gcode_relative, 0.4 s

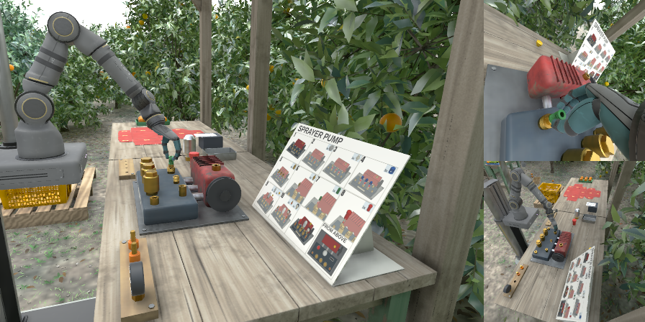R 467 -87 121, 0 -2 -100, 64 -77 1, 20, tips 13 24 104, 21 56 105, 6 56 105. Base. Camera 310 -1189 412, 35 90 -27, 94 -35 3

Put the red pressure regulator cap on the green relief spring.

G91 G1 X44.0 Y59.1 Z11.7 A1.6 B1.1 C11.0 S61.0
M100 (thumb) -0.1 -14.9 0.1
M100 (index) -0.9 14.7 0.1
M100 (middle) 0.1 14.6 0.1
